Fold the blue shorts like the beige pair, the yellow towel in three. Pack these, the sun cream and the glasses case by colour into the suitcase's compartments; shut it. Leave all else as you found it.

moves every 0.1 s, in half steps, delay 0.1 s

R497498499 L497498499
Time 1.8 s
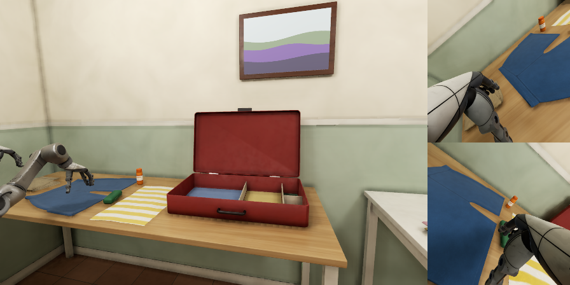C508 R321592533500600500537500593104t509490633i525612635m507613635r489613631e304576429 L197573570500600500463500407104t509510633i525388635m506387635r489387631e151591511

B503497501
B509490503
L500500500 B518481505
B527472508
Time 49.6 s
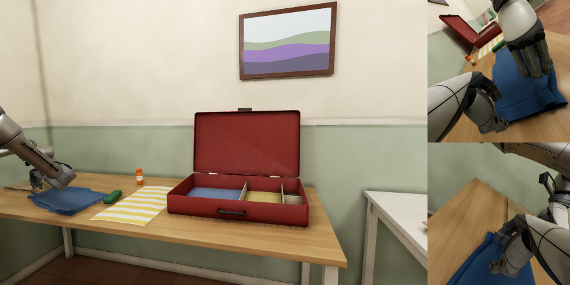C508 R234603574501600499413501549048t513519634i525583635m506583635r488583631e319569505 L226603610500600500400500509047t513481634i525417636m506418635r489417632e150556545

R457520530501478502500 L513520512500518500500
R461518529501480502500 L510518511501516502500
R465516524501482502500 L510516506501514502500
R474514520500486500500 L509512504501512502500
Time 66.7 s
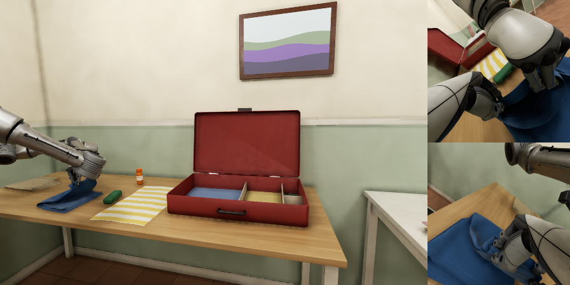C508 R298599563499600500404499528001t516533634i525549634m504551635r489551631e366552483 L306599592499600500404500528000t519449632i524431635m506433635r488437631e211549554

R514536493t505538483 L514536493t503472484
R513534494t505538483 L511532495t503472484
R509530496t505538483 L508528494t503472484
R504526496t505538483 L504526496t503472484
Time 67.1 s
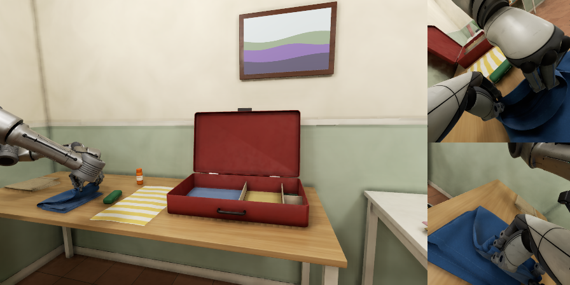C508 R302607562500600500404499528001t516533634i525549634m504551635r489551631e366554480 L310607591500600500404500528000t519449632i524431635m506433635r488437631e216550551

R503516496t505538483 L503518496t503472484
R501508497t505538483 Lt503472484
Rt505538483 Lt503472484
Rt505538483 Lt503472484
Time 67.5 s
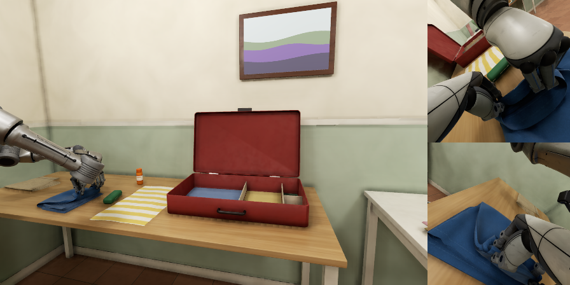C508 R303611562500600500404499528001t516533634i525549634m504551635r489551631e365555479 L311611591500600500404500528000t519449632i524431635m506433635r488437631e218551549

Rt505538483 Lt503472484
Rt505538483 Lt503472484
Rt505538483 Lt503472484
R495496498t505538483 L495496498t503472484
Rt505538483 Lt503472484
Rt505538483 Lt503472484
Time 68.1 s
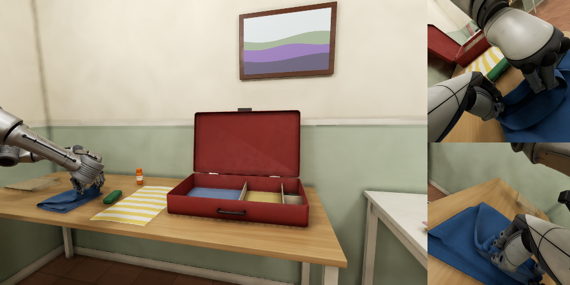C508 R303611562500600500404500528001t516533634i525549634m504551635r489551631e365555479 L311611591500600500404500528000t519449632i524431635m506433635r488437631e218551549

R497498499t505538483 L497498499t503472484
Rt505538483 Lt503472484
Rt505538483 Lt503472484
R501500497t505538483 L501498497t503472484
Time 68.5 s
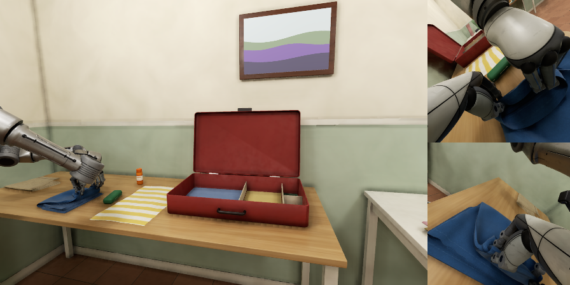C508 R303611562500600500404500528001t516533634i525549634m504551635r489551631e365555479 L311611591500600500404500528000t519449632i524431635m506433635r488437631e218551550

R507502496t505538483 L506500495t503472484
R513504496t505538483 L513504494t503472484
R515504495t505538483 L514504493t503472484
R513504494t505538483 L513502494t503472484
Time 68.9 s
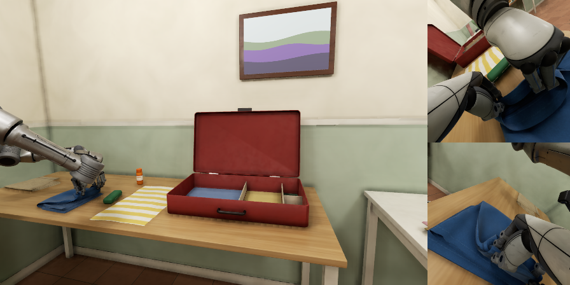C508 R304612562500600500404500528001t516533634i525549634m504551635r489551631e366555479 L313612590500600500404500528000t519449632i524431635m506433635r488437631e220550549

Rt505538483 L504500496t503472484
Rt505538483 Lt503472484
R497498499499500498500t505538483 Lt503472484
Rt505538483 Lt503472484
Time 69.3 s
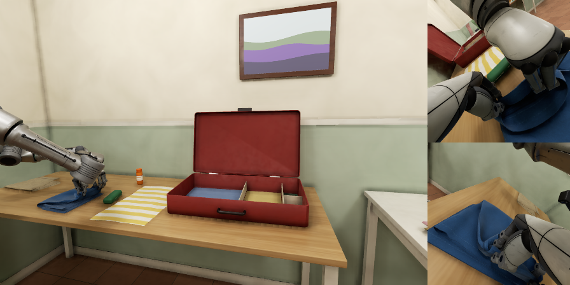C508 R306613561500600500404500528001t516533634i525549634m504551635r489551631e367555478 L315613590500600500404500528000t519449632i524431635m506433635r488437631e222549548

Rt505538483 Lt503472484
Rt504537484 Lt503473484
Rt503530489i496490495m501495496r500506501 Lt501482490i499515495m500505498r500496500
Rt500508497i501511501m501514500r500519502 Lt497507500i500500499m500494500r500489501
Rt498488501i502527502m502527501r500529500 Lt495528502i501487500m500485500r500487500
Rt497481501i504530500m501530501r500523500 Lt494533503i500484501m500484501r500484500
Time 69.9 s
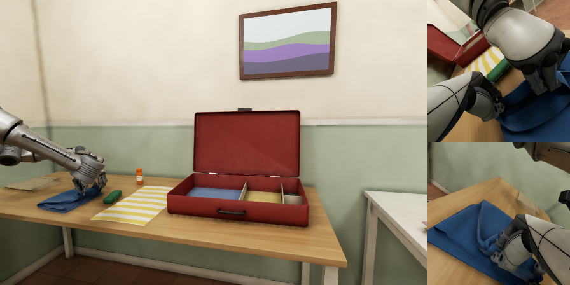C508 R306613561500600500404500528003t516535633i521554635m505555635r488559632e366555478 L315613590500600500404500528002t519451632i524432635m506432634r488432631e222549548

Rt497480501i501524499m501520499r500511499 Lt495528502i500486501
Rt499492500i500510499m500508499r500506499 Lt498511500i500495500
hold
Rt500501500m500499500 Lt500499500
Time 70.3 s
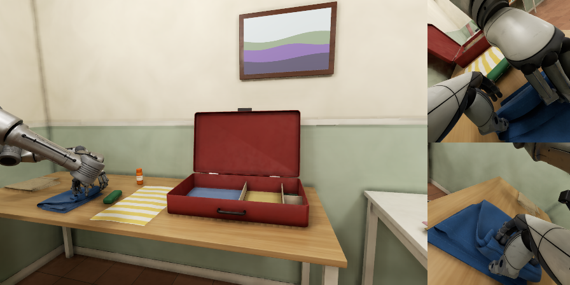C508 R306613561500600500404500528051t513517634i525584635m506584635r488581632e366555478 L315613590500600500404500528051t513483634i525416636m506416635r488417632e222549548

Rm500499500
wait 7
R499496498 L498496496
R499494498 L501494497
R501492497 L501492497
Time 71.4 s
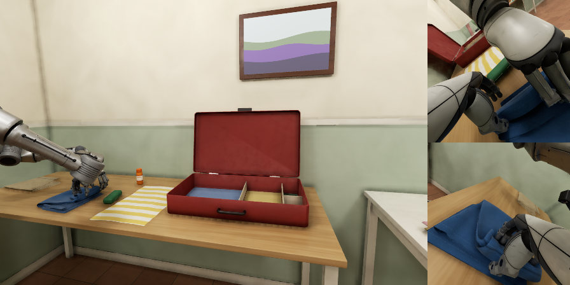C508 R306613561500600500404500528050t513518634i525584635m506584635r488584631e367555478 L315613590500600500404500528050t513483634i525416635m506416635r488416632e222549548

R503490496 L500490496
R503490496 L500490496
R501492497 L500490496
hold
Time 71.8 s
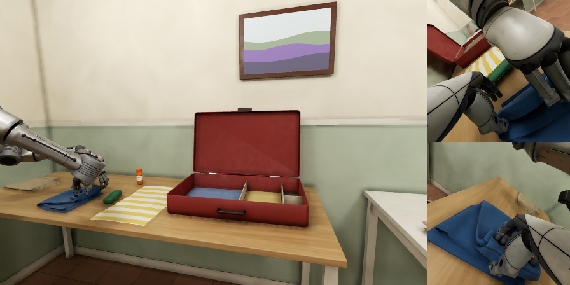C508 R307611561500600500404500528050t513518634i525584635m506584635r488584631e367554477 L315611590500600500404500528050t513483634i525416635m506416635r488416632e222549549

hold
hold
R497480499t500503500i500498500m500497500r500498500 L493480499500498500500
R496464500498500496500t501505500i500495500m500495500r500495500 L487464502
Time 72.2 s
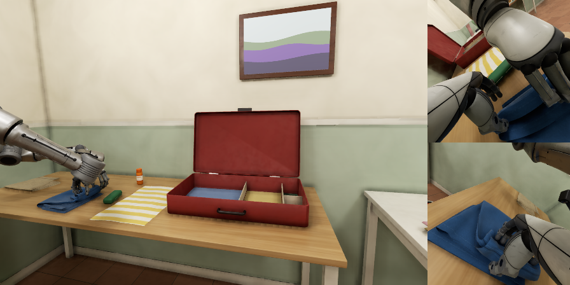C508 R307611561500600500404500528050t513518634i525584635m506584635r488584631e368554477 L316611589500600500404500528050t513483634i525416635m506416635r488416632e222549549

R494460501499500494500 L481456503499494498500
R491468500499500494500t501504500i500496500m500496500r500495500 L475456504499492498500
R492480502498500492500t500503500i499499500m500499500 L463462507498488501500
R491490504498500492500t501514497i499493499m500496499 L453466510498486501500
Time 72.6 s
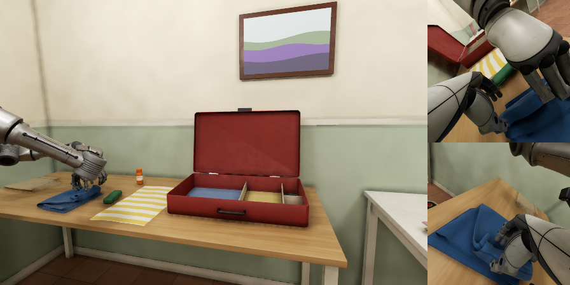C508 R307605561503600499404503528041t514522634i525580635m506579635r488580631e369551479 L313604590500600500403500525050t513483634i525416635m506416635r488416632e216550551

R488494508498500492500t500501500i500498500m500499500 L438470515500480500500
R486496512497500490500t500506499i500496500m500497500 L425470520500474500500
R483496515497500490500t499494502i500502501m500501501 L411474522500470500500
R482496518496500488500t499496501 L400478523498468501500
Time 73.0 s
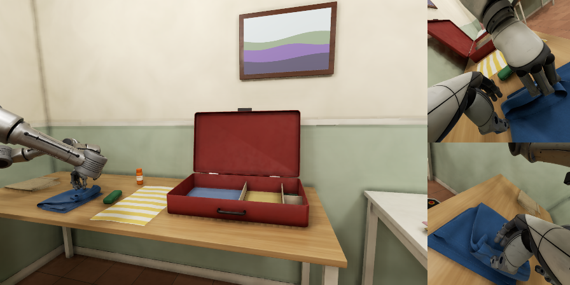C508 R305603563509600497405510528031t515529633i525575635m506576635r488577631e367550484 L301597594500600500401500510050t513483634i525416635m506416635r488416632e203554552

R481496521496500488500 L394480526500464500500
R479496524497500486500 L396482525500464500500
R477500525496500484500 L399486521498466501500
R476502528496500482500 L403486517498468501500
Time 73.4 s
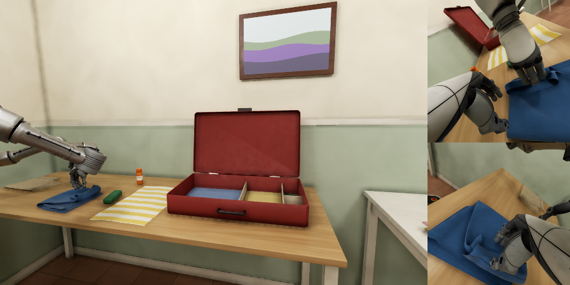C508 R303603567516599495405517528035t514525634i524576636m506577636r488577631e363549491 L283593599501600500401501489050t513483634i525416635m506416635r488416632e185560550

R473508531496500482500 L408488513498470501500
R472514534495500480500 L412490508500472500500
R476518528496500482500 L419492503500472500500
R481520521498500487500 L423494498501474502500
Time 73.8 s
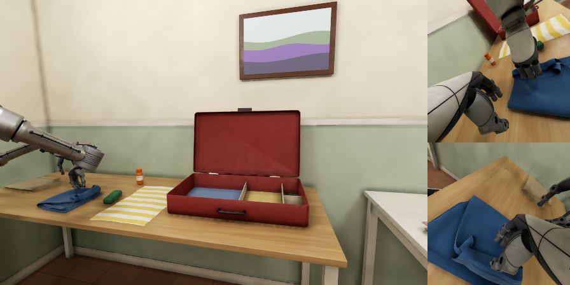C508 R298605574530595490409531527036t514525634i524577636m506577636r488577631e355547502 L262590603501600500406501465050t513483634i525416635m506416635r488416632e170564545

R492524511501500493500 L431496496499478503500
R496528502 L441496498499482503500
R501530497 L453498496500486500500
R501530497 L461500497500488500500
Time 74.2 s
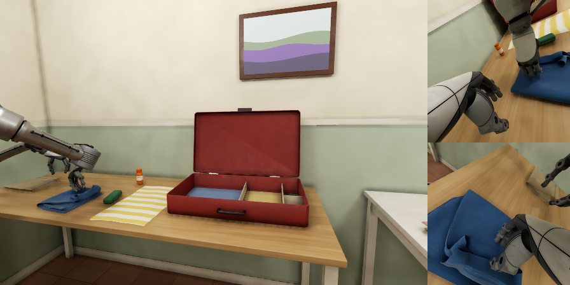C508 R295610577536593489411537526036t514525634i524577636m506577636r488577631e349548507 L247589603501600500414500450050t513483634i525416635m506416635r488416632e160566540

R499520498 L478500496
hold
hold
hold
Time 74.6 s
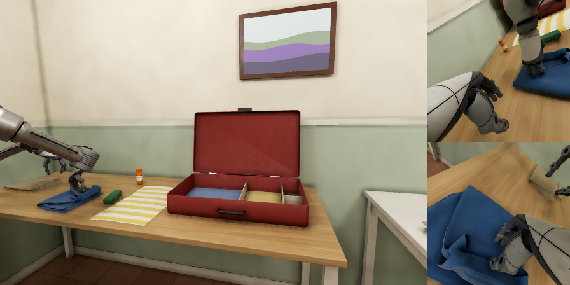C508 R295614577536593489411537526035t514525634i524577636m506577636r488577631e348550506 L242590603501600500416501445050t513483634i525416635m506416635r488416632e156567537

hold
L499498498500498500500
R503498496 L501498497
hold
hold
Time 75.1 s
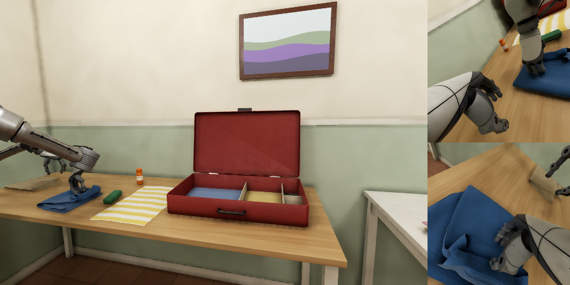C508 R296614577536593490411537527036t514525634i524577636m506577636r488577631e348550506 L242590603501600500417500444050t513483634i525416635m506416635r488416632e156567537

hold
R507498496
R515498495
R521498492
R522500491
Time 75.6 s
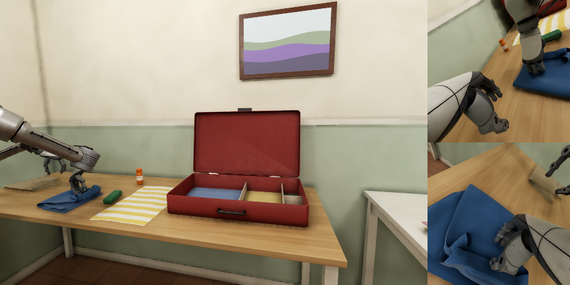C508 R297614577536593490411537527036t514525634i524577636m506577636r488577631e350550505 L242590603501600500417500444050t513483634i525416635m506416635r488416632e156567537

R525500492
R527500491
R526498489
R528498488
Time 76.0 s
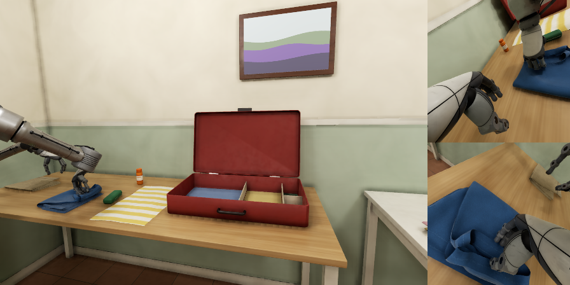C508 R302614575536593490411537526036t514525634i524577636m506577636r488577631e353550503 L242590602501600500417500444050t513483634i525416635m506416635r488416632e156567537

R527498491499498498500
R525500492
R525500492
R525498492
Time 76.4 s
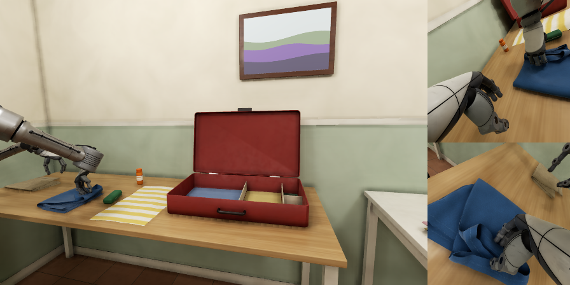C508 R308614574536593490411538526036t514525634i524577636m506577636r488577631e356549500 L242590602501600500417500444050t513483634i525416635m506416635r488416632e156567537

R521498492
R517498494
R511500495
hold
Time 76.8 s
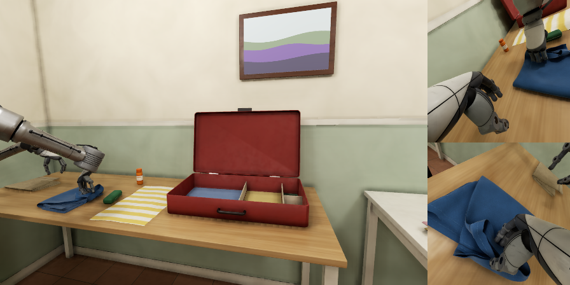C508 R312614572536593490411538525036t514525634i524577636m506577636r488577631e358548498 L242590602501600500417500444050t513483634i525416635m506416635r488416632e156567537

hold
R499498498
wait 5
R508498494
R517498489
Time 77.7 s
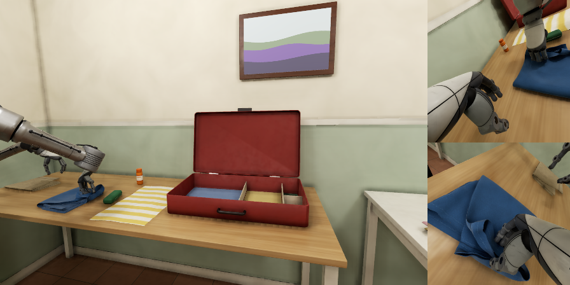C508 R313614572536593489411538525036t514525634i524577636m506577636r488577631e359548498 L242590602501600500417500444050t513483634i525416635m506416635r488416632e156567537

R522498487
R524498486
R526498485
R525498483
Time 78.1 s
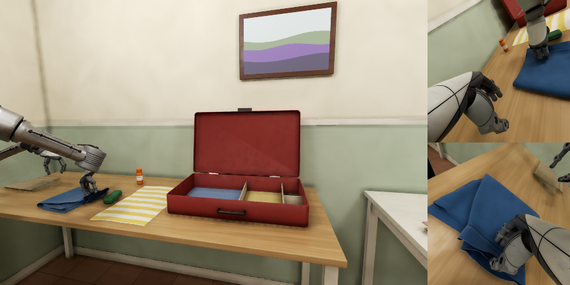C508 R317614570536593490411538526036t514525634i524577636m506577636r488577631e361547495 L242590602501600500417500444050t513483634i525416635m506416635r488416632e156567537

R526500485
R528500484
R528498484
R528496484500502500500i501500500
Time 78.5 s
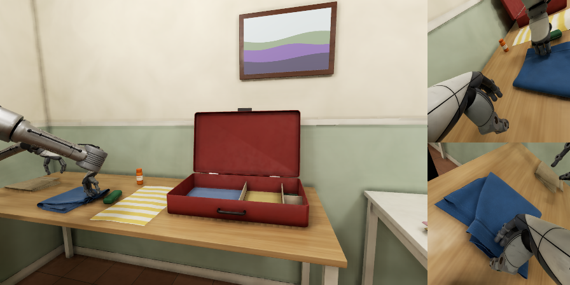C508 R322615567536593490411538526036t514525634i524577636m506577636r488577631e365546491 L242590602501600500417500444050t513483634i525416635m506416635r488416632e156567537

R526494485
R527488487
R517482489
R506478495
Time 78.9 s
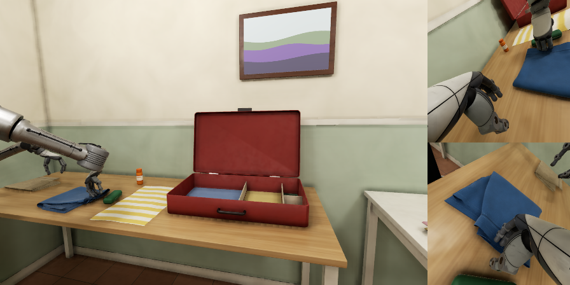C508 R328613564536593490411538526036t514525634i525577636m506577636r488577631e368545487 L242590602501600500417500444050t513483634i525416635m506416635r488416632e156567537

R499476498i499500500
R497472499 L499498498
R497470499
R497468499
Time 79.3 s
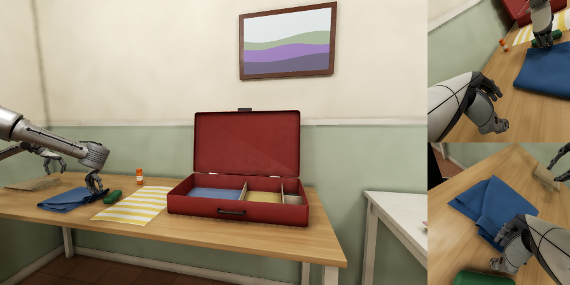C508 R328608564536593489411538526036t514525634i525577636m506577636r488577631e370543487 L242590602501600500417500444050t513483634i525416635m506416635r488416632e156567537

R497468499
R497470499
R497480499
hold
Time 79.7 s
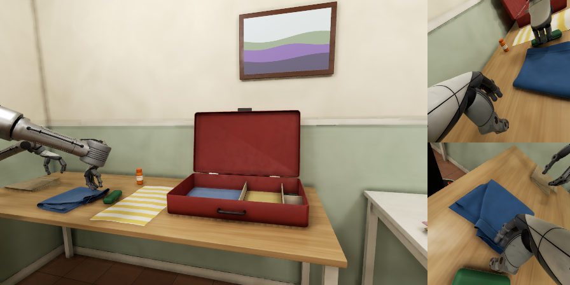C508 R328603564536593490411538526036t514525634i524577636m506577636r488577631e371540488 L242589602501600500417500444050t513483634i525416635m506416635r488416632e156567537

hold
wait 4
R497500499
hold
hold
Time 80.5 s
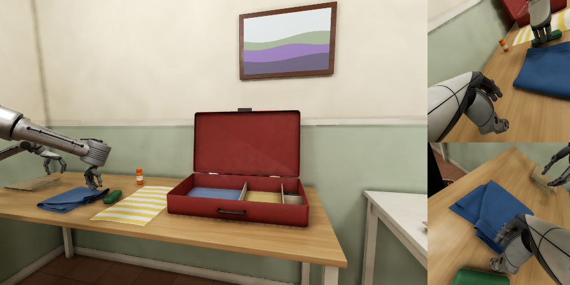C508 R328602564536593489411538526036t514525634i524577636m506577636r488577631e371540488 L242589602501600500417500444050t513483634i525416635m506416635r488416632e156567537

hold
R496494493501506502500t500498500i500502500m500502500r500502500 L496498488500498500500t501496500i500503500m500504500r500504500
R494490487502512504500 L495498476500496500500t501495500i500505500m500505500r500505500
R489486483503516505500 L493498468500492500500t500499500i500501500m500501500r500504500
R487486482503518505500 L493498463501490502500t501491498i500504499m500502499
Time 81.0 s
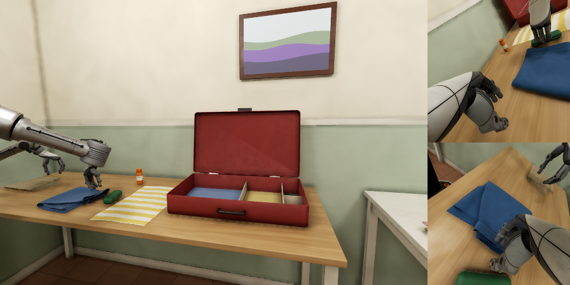C508 R327601563535593488412536530039t514523634i524578636m506578636r488579631e372540487 L242590601501600500418500443044t514480634i525419635m506419635r488419632e156568536

R485484479504522507500 L492500457501490502500t500499500i500501500m500501500
R484484477504524507500 L490502453500490500500t500495499i500503500m500502500
R482484473504526507500 L490502449500488500500t500489498i499506499m500504499
R479486470504530509500 L490502445498488501500t500501500i500500501m500501500
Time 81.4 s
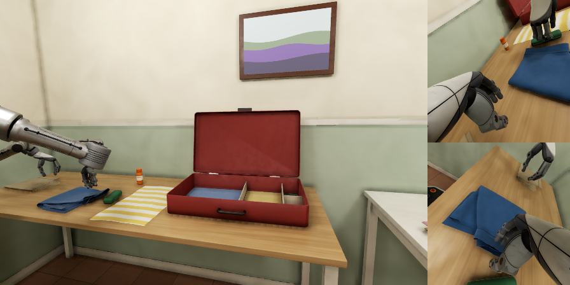C508 R324598559528595486417531546040t514523634i524579636m506579636r488579631e374541481 L240590591501600500423501436037t514475634i525422635m506421635r488421632e154572530

R477484467506532508500 L491502442498486501500t499505501i500498501
R475486463506532508500 L488504441500486500500m500498501
R472488462506534508500 L489504438501486502500
R469492460505536506500 L488506436499486503500
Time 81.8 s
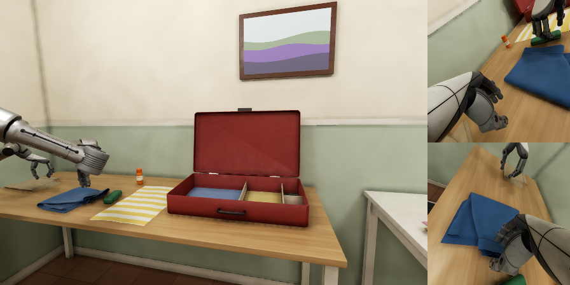C508 R319595552518597484428524565040t514523634i524579636m506579636r488579631e376545473 L238590580501600500429501429039t514477634i525422636m506422635r488421632e152577521

R468494458505536506500 L490506436498486501500
R467494456507536505500 L489506434500486500500
R466498454507536505500 L489506434500484500500
R462500452507538505500 L491508433498486501500
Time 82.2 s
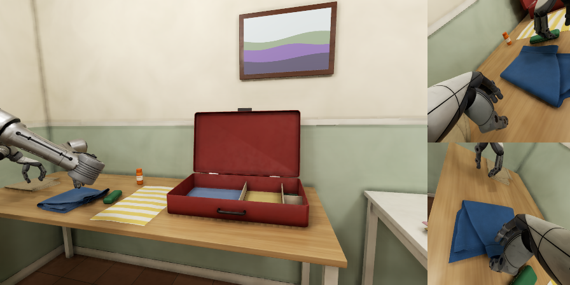C508 R312594544510598486447517583040t514523634i524579636m506579636r488579631e374551463 L236592566500600501437501422039t514477634i525421636m506421635r488421632e151582511

R462502452507538505500 L493510436498486501500
R461502453508536503500 L492510439499486503500
R461504453507534501500 L495510440501488502500
R460506451507534501500 L495512440500490500500
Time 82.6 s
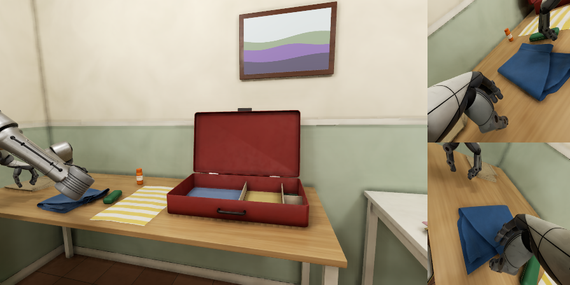C508 R305595536503599489467512594040t514523634i524579636m506579636r488579631e368562453 L234593555500600500445500417039t514477634i525421636m506421635r488421632e152586500

R460510451507532501500 L495512445500490500500
R461510453507530501500 L494512447498490501500
R462510456506528499500e431554456 L496512453498490501500
R464510460506526499500e418558452 L496512457500490500500
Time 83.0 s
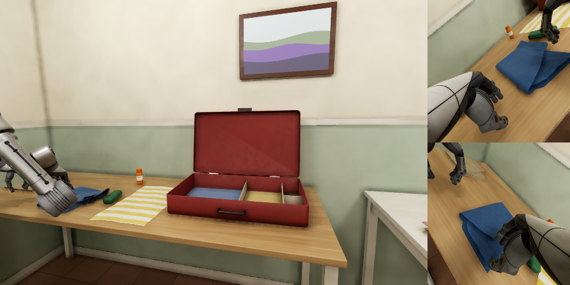C508 R296596525499600495493505600040t514523634i524579636m506579636r488579631e357573444 L233596542500600500452500412039t514477634i525421636m506421635r488421632e153589488

R468510462505522497500e421548454 L496512462500492500500
R472510467505520497500 L497510463500494500500
R475510472504518498500 L500508469498494501500
R479510475502514499500 L501506475
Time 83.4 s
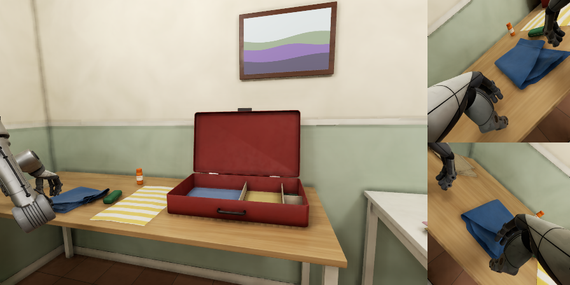C508 R290598519500600499509501600040t514523634i524579636m506579636r488579631e342583434 L232598535500600500457500410039t514477634i525421636m506421635r488421632e153590479

R487506484502508499500 L499504485500498500500
hold
hold
hold
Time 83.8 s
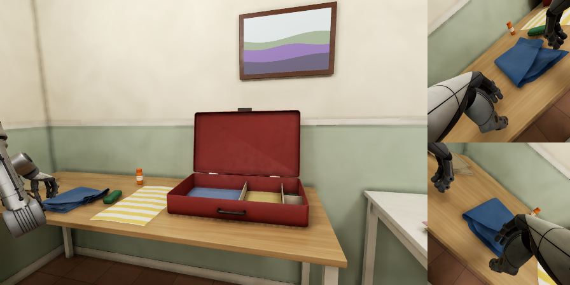C508 R288599516500600501514499599040t514523634i524579636m506579636r488579631e337585431 L232599532500600500459500409039t514477634i525421636m506421635r488421632e153590475

hold
R499498498
L497500499
hold
hold
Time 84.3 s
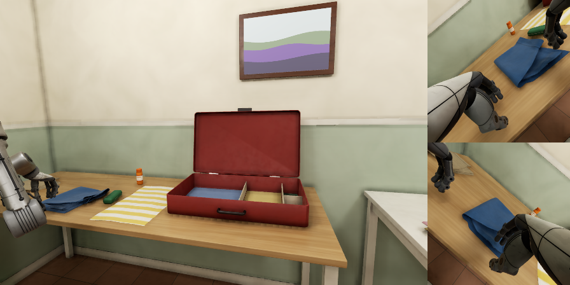C508 R288599516500600500514500599040t514523634i524579636m506579636r488579631e337585431 L232599533500600500459500409039t514477634i525421636m506421635r488421632e153590475

hold
B500498500
B501492500
B502484500
B503475500
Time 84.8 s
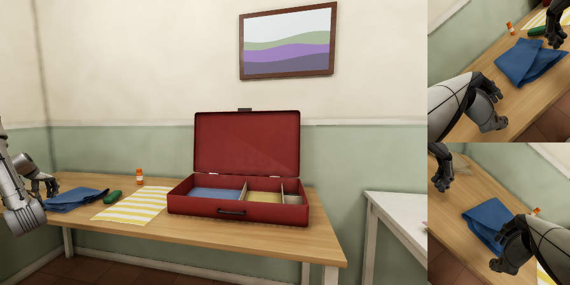C508 R289599516500600500514500599040t514523634i524579636m506579636r488579631e338585431 L234600532500600500459500409039t514477634i525421636m506421635r488421632e154590475

B504466500
B505458500
B506451499
B507444499
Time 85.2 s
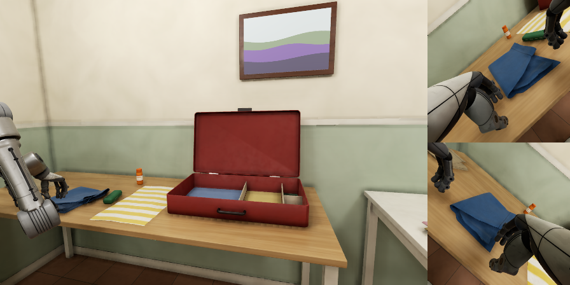C508 R304599514500600500514500599040t514523634i524579636m506579636r488579631e351585429 L249599530500600500458500409039t514477634i525421636m506421635r488421632e167590473

B508439500
B509434500
B509430500
B509427499
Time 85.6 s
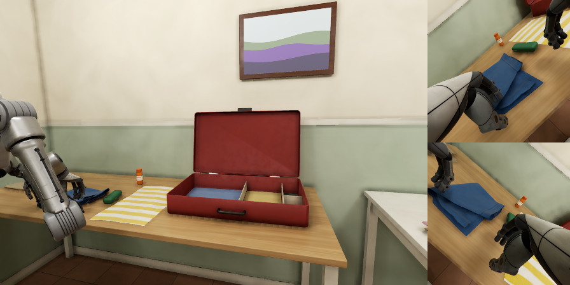C508 R330599510500600500514500599040t514523634i524579636m506579636r488579631e375585425 L274600526500600500458500409039t514477634i525421636m506421635r488421632e191590469

B509426499
B509426499
B509427500
B509428500
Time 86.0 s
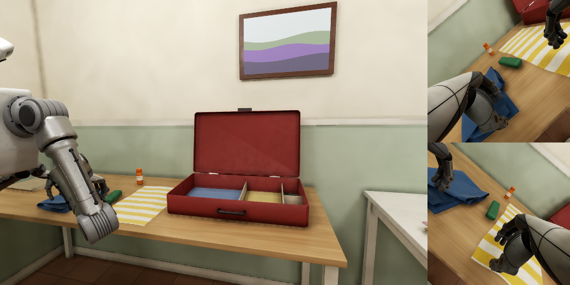C508 R357599505500600500515500599040t514523634i524579636m506579636r488579631e405585420 L301599522500600500458500409039t514477634i525421636m506421635r488421632e221590465

B509431500
B508436499
B507441499
B506447500
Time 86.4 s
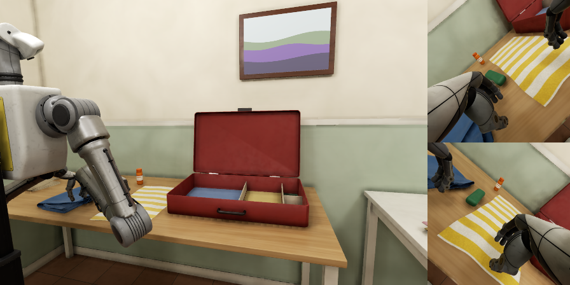C508 R385599500500600500515500599040t514523634i524579636m506579636r488579631e434585415 L330599517500600500458500409039t514477634i525421636m506421635r488421632e250590460

B506454500
B505461500
L497500499 B504470500
B503478500
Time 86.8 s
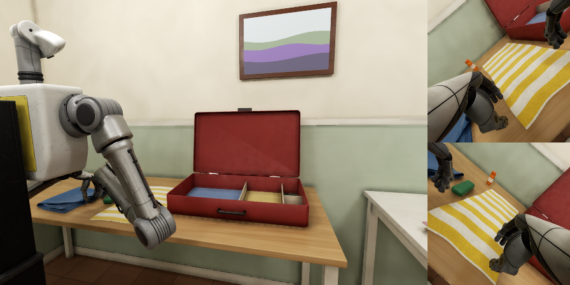C508 R405599497500600500515500599040t514523634i524579636m506579636r488579631e453585412 L349599514500600500458500409039t514477634i525421636m506421635r488421632e269590457

B502487500
hold
hold
hold
